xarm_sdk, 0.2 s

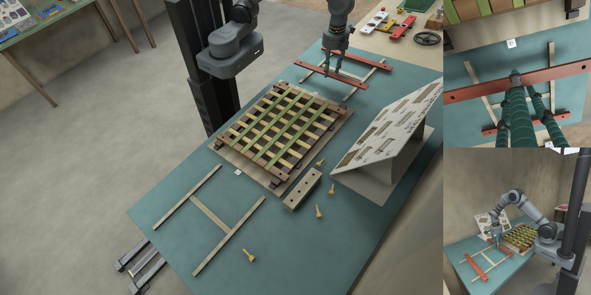R 452 264 67, 0 1 -100, -87 -49 -1, 43. Base. Camera 900 -693 869, -53 33 -78, 70 69 -18
arm.set_servo_cartesian([451.9, 264.1, 66.7, -179.7, 0.2, -60.6])
arm.set_gripper_position(287)
base.move(0.0, 0.0, 0.0)

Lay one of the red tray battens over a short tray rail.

arm.set_servo_cartesian([448.8, 211.4, 66.7, -180.1, 0.0, -60.1])
arm.set_gripper_position(219)
